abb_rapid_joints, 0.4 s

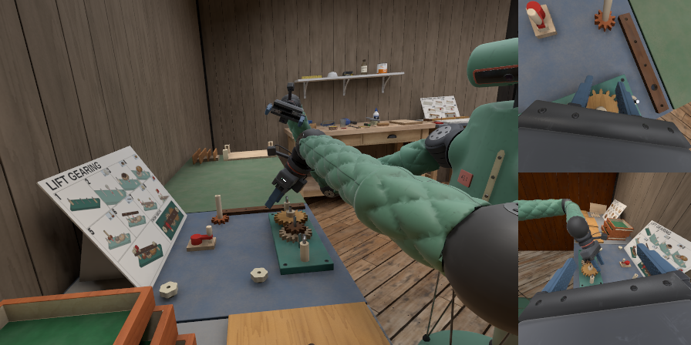R joints 51 40 -8 117 -72 72 -40, 683 -212 316, 22 96 -17, 91 -14 39, 110. L joints 96 37 -86 119 -113 73 57, 740 -11 87, 52 -29 -81, -49 -87 0, 42. Torso joints 481. Base. Camera 760 764 380, 2 -97 -25, -100 0 -7
T_ROB_R: MoveAbsJ [51.1,39.7,-8.3,116.6,-71.8,72.4,-39.7], vmax, fine, tool0;
T_ROB_R: g_MoveTo 110.0;
T_ROB_L: MoveAbsJ [95.7,36.9,-85.8,119.2,-112.8,73.2,57.0], vmax, fine, tool0;
T_ROB_L: g_MoveTo 42.2;
Set_torso [480.9];
Set_base [0.0,0.0,0.0];

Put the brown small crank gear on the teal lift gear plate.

T_ROB_R: MoveAbsJ [51.6,39.7,-8.4,116.5,-71.8,72.5,-39.4], vmax, fine, tool0;
T_ROB_L: MoveAbsJ [96.8,30.5,-85.9,106.9,-112.0,73.1,54.6], vmax, fine, tool0;
Set_torso [477.8];
Set_base [-0.2,0.1,0.0];
